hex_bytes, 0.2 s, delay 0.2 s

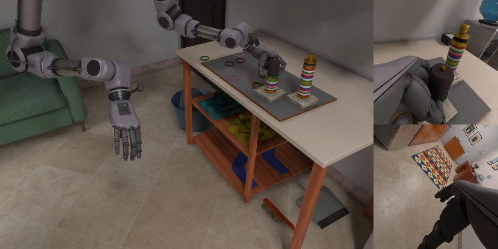R -202 598 713, -19 97 -15, 49 -3 -87, 96, tips 15 -12 123, 26 105 124, 5 106 125, -16 106 122, -40 102 103. L 333 598 1131, 12 75 -65, -96 -8 -26, 26, tips 14 -18 109, 23 -75 109, 5 -43 67, -12 -41 60, -27 -39 54. Base. Camera 1363, -2 59 80, 100 4 0

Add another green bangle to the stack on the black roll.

80080080080080080000080080080080080080080080080080080080080080080080B8037F680180D805E228008008007FE80C804800800800800800800800800800800800800
